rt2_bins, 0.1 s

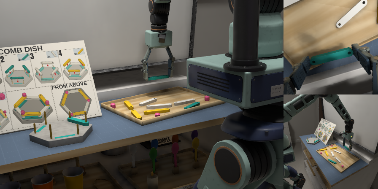R 626 -51 102, 9 -1 -100, 10 100 0, 97. Base. Camera -672 683 416, 86 -43 -26, -46 -89 -4

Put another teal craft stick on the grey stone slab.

0 118 145 129 128 128 128 94 128 128 128
